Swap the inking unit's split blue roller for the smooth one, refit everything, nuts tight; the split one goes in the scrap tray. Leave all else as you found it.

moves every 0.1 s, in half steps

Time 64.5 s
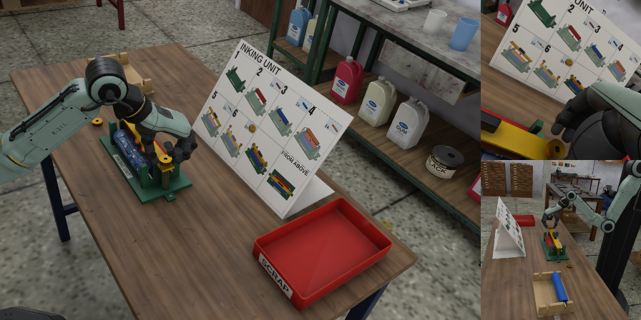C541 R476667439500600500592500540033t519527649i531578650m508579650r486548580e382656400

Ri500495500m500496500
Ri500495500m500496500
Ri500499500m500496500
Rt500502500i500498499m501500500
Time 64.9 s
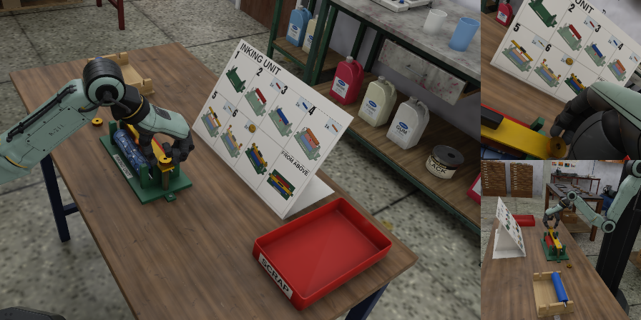C541 R476667439500600500592500540029t520528648i531575650m508575650r486548580e381656400

R498500500t501511498i499494498m500497498r500500498
R496500501t502522495i498489497m500492496r500500496
Rt502529491i497485495m499487494
Rt502524492r500500496
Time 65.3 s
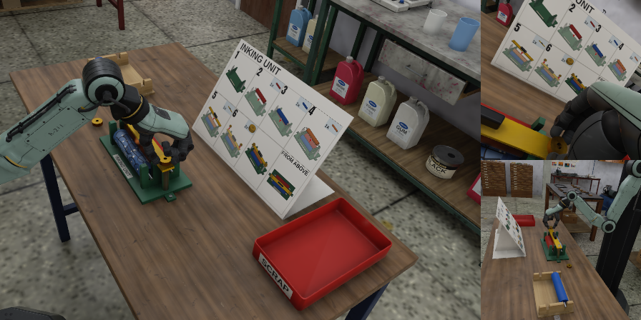C541 R476668439500600500592500540020t520535647i530574650m508575649r486548576e381656400

Rt503525492i498484494m499486494r500500497
Rr500500497
Rr500501497
R500498498m500486495r500501497
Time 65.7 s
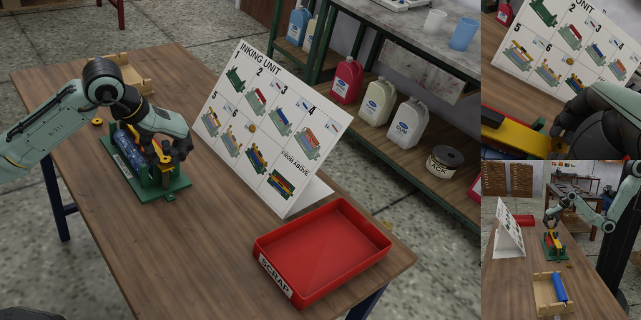C541 R476668439500600500592500540020t519535647i532573649m507574649r486549572e381656400

hold
Rr500501497
R498500500500482500500
R498500498500450500500
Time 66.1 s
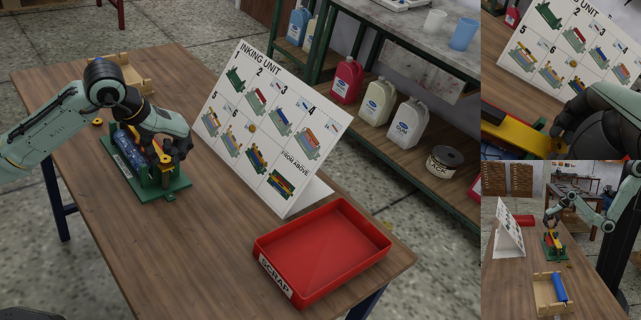C541 R476667439500600500587500549020t520535648i532573649m508574649r486550569e382656400

R500500498500428500500r500502498
R500500498500420502500
R500500498502416502500
R500500498502412500500
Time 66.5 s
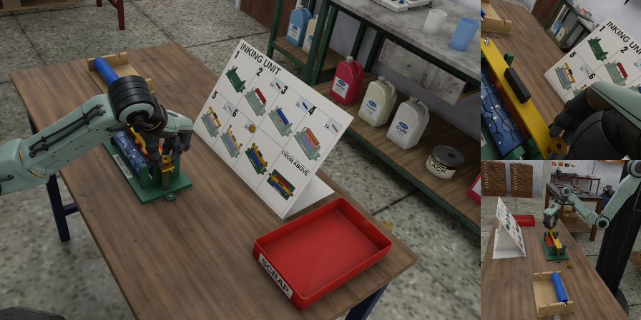C541 R476667439500600500543500590020t520535648i532573649m508574649r486552567e392653398

R500500498502408500500
R502498498500422502500
R502492498500458502500
R500490498
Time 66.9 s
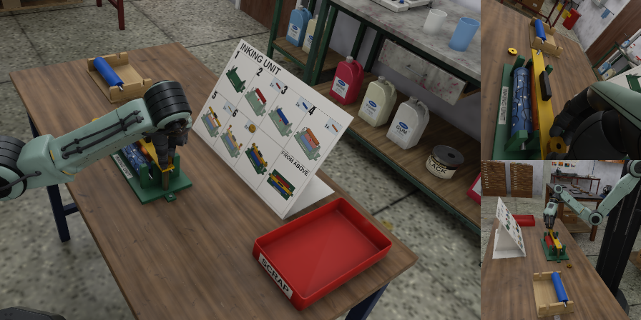C541 R476667439500600500499500600020t520534648i532573649m508574649r486552567e405647398

R500492498500498500500
hold
hold
R500490498500518500500
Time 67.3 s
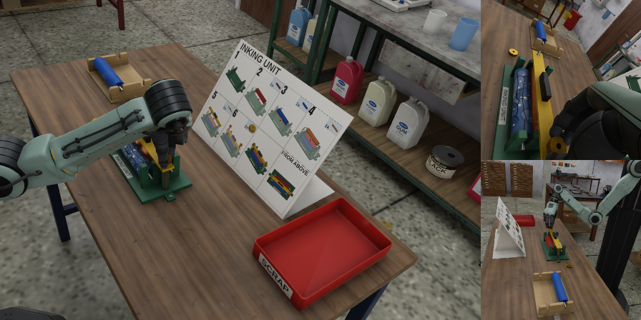C541 R476666439500600500501500600020t520535648i532573649m508574649r486552567e405647398

R501482496500540500500
R502482482500554500500
R503486466500562500500
R504492454500566500500
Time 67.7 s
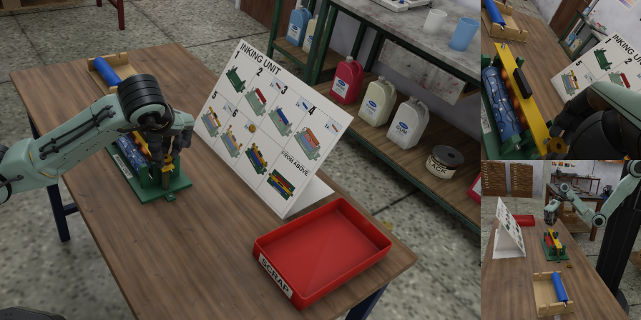C541 R477662434499600500542500591020t520534648i532572649m508574649r486552567e398650397

R505496446500566498500
R506496442500566498500
R506498442500564500500
R505512446498560500500
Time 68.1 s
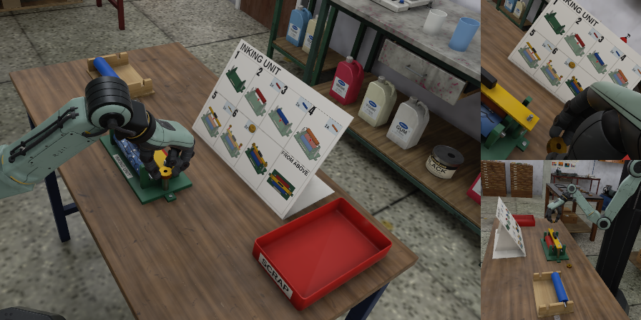C541 R478662421500600501580500559020t520534648i532572649m508574649r486552567e388654394

R506532454498552500500
R503560468498536500500
R502584482498520500500
R499592494
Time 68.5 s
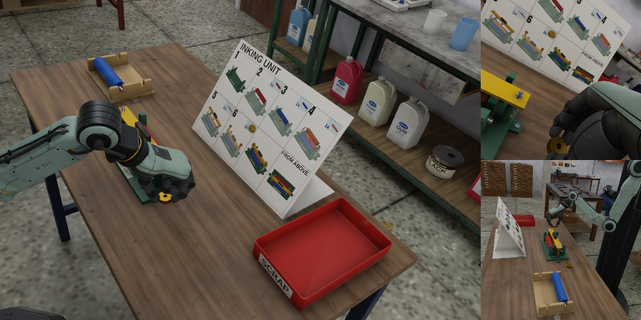C541 R479676415499600501592500538020t520534648i532572649m508574649r486552567e378657393

R498588498
R500568500
R500548502
R500534502
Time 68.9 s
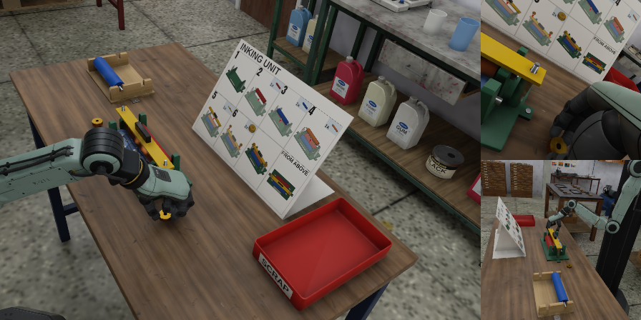C541 R479690415500600500592500539020t520534648i532572649m508574649r486552567e372658393

R498526500
R498514500
hold
hold
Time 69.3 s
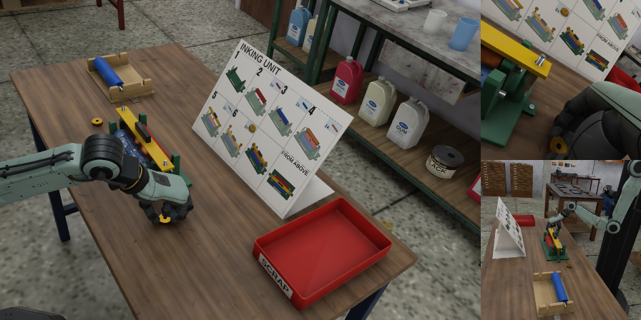C541 R479692415500600500592500539020t520534648i532572649m508574649r486552567e371658393

R500502500t503520494i497489496m499490495
Rt501507499i499496499m500496499
Rt500499500i500501500m500501500
R500502500500502500500
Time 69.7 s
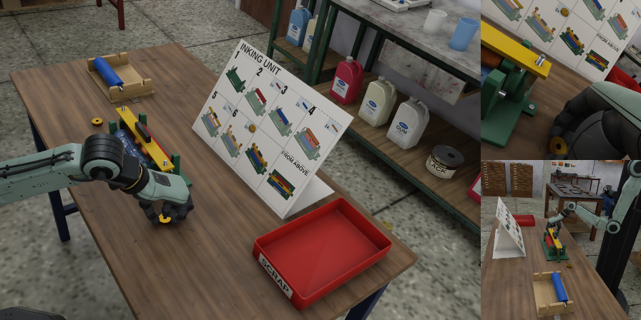C541 R479692415500600500592500539023t520533648i532574650m508575650r486552567e371658393

Ri500501500m500501500
R498498500t500500499i500501500m500501500
R498478500501504496500t500498500i500503500m500503500
R498452500502508490500t500493500i500509500m500509500r500498503
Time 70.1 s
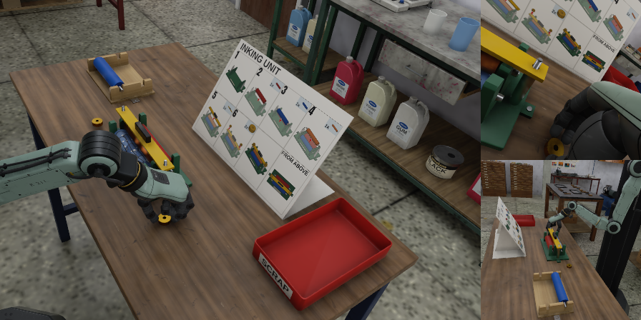C541 R479690415501600500593499537025t520532648i532575650m508576650r486552567e370658393

R498422500505514485500i499509500r500497507
R496404501506516481500t500497501r500497509
R492398511505516478500t499501501m500501500r500498508
R487402524504512482500i500499500m500499500r500499506
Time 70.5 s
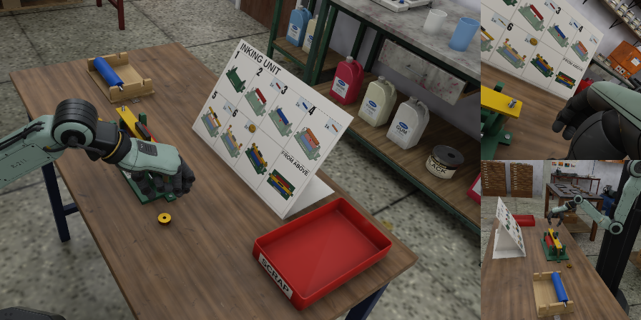C541 R478668416517598503595483525038t520527649i531584650m508584650r486548577e366658393

R479428553502500492500t500504500i500499500
R469458581500490502500t501511498i499495499m500495499r500501499
R463484597496482509500t500502500i500499500m500498500r500500501
R462496602495476513500t500507499i499497500m500497499r500500499
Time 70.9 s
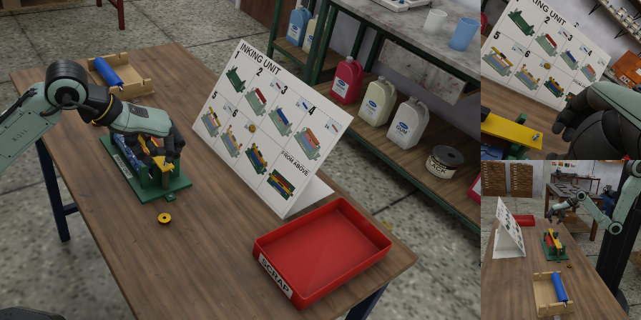C541 R471660434515599503593485533029t520533648i531581649m508581649r486548578e369658395

R462502602497474514500t499497501i500501501m500500501r500500502
R462504602497474516500t500502500i500499500m500499500r500500501
R463502600495474515500t501510498i500495499m500495499r500500498
R466502593495476513500t500499500i500499500m500499500r500500501
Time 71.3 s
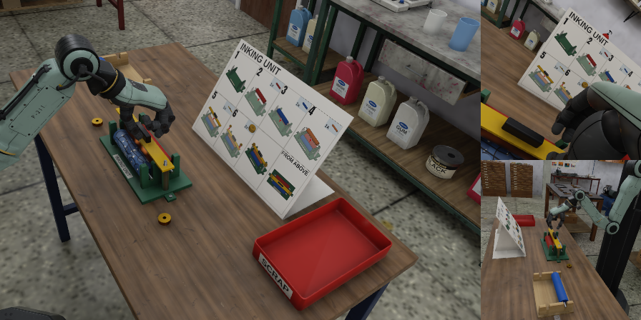C541 R462660455505600501586496550021t520539647i530578649m508578649r486548578e375657401

R472502574498482510500r500500501
R479502553500488508500
R488500526501492504500
R498500508
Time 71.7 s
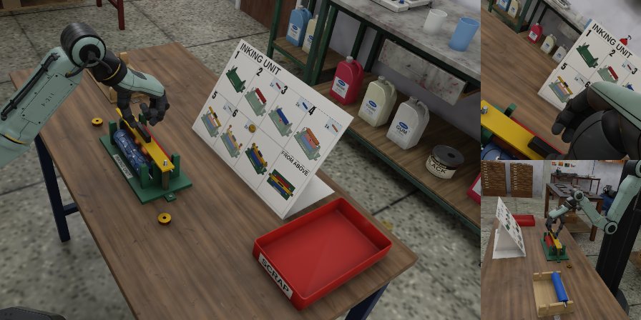C541 R458661465500600500582500557028t519533648i530580650m508579650r486548580e379656406

hold
hold
hold
hold
R498500498
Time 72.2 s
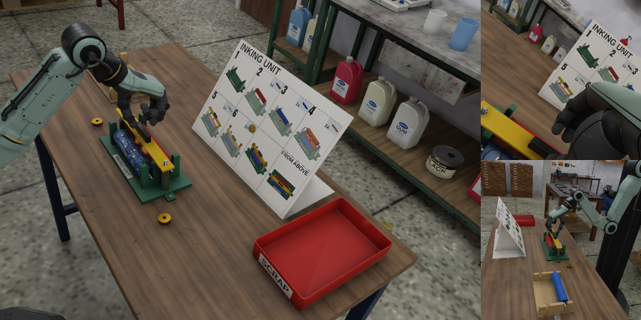C541 R458661465500600500582500557028t519533648i530580650m508579650r486548580e379656406

hold
R498500500
hold
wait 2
R500514500500502502500
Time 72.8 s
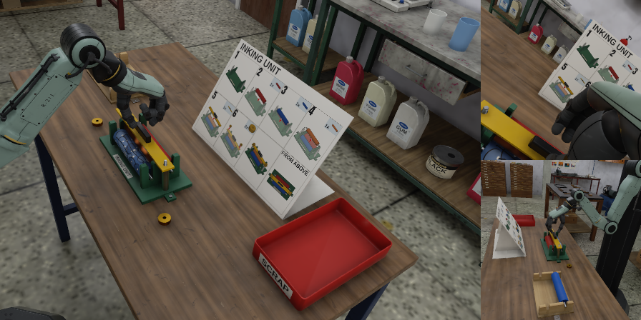C541 R458661465500600500582500557028t519533648i530580650m508579650r486548580e379656406

R502530498
R502534498
R500528500t500501500i500499500m500499500
R500518500t500504500i500496500m500496500
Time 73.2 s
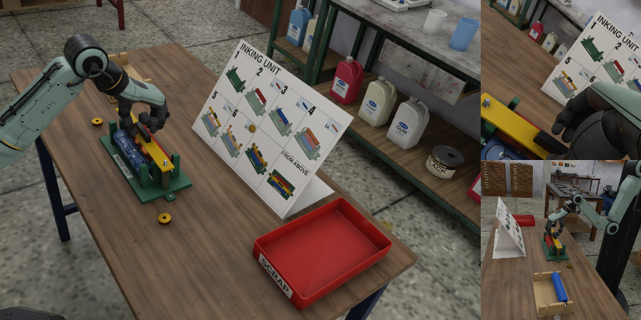C541 R458667465499600500582501557028t519533648i530580650m508579650r486548580e376657404

hold
Rt500504500i500495500m500495500
Rt500503500i500495500m500495500
Rt500503500i500495500
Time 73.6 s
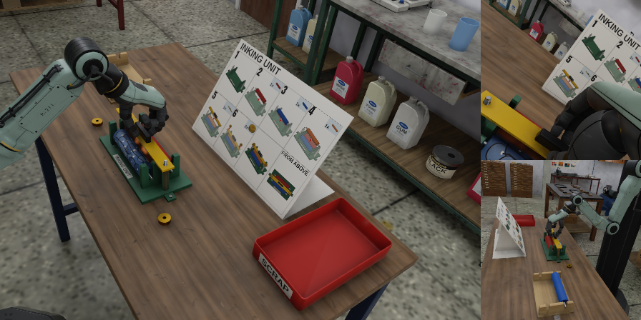C541 R458668465499600500582501557017t520537648i530574650m508574650r486548580e376657404

Rt500503500i500495500m500495500
Rt500503500i500495500m500495500
Rt500503500i500495500m500495500
Rt500504499i500498499m500498499r500500499
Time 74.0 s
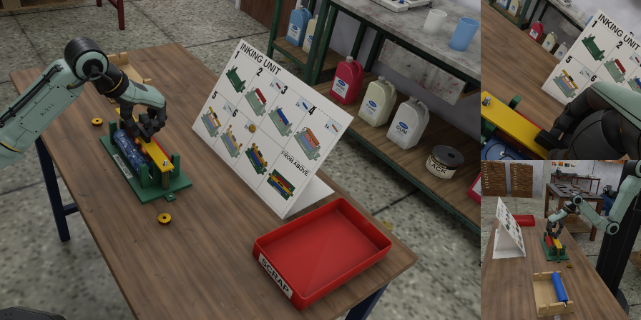C541 R458668465500600500582500557011t520539649i531569651m508570651r486548580e376657404

Rt501515495i499494497m500494496r500500497
Rt502525491i498489495m499490494r500500496
Rt503526490i498488495m499488494
Ri497487495m499487494r500500496
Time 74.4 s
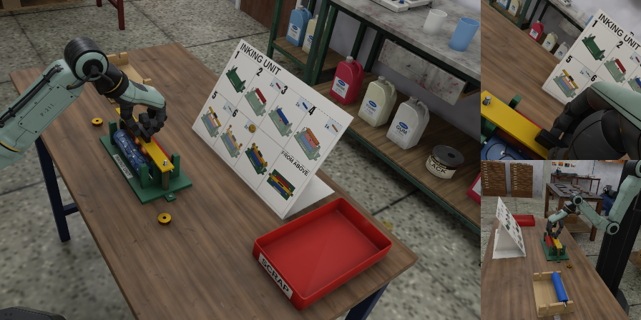C541 R458668465499600500582501557008t520542648i531569650m508569649r486548576e376657404

hold
R500498500r500500497
Rr500501497
hold
